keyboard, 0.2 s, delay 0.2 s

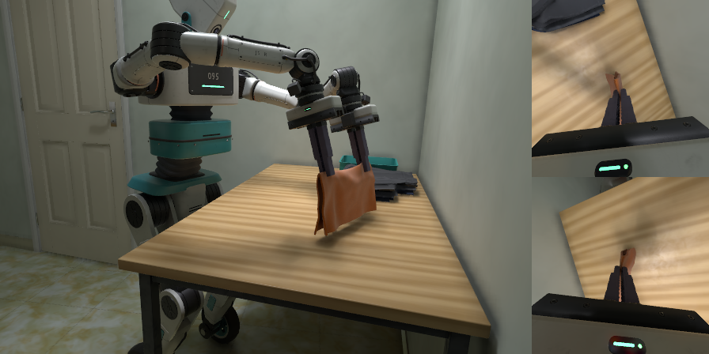R 148 169 823, 24 95 -18, -75 30 59, 5. L 282 191 985, 24 95 -19, 76 -30 -58, 5. Base. Camera 1120, 0 22 98, 100 -2 0

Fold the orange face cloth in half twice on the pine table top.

R> z2 L> x2
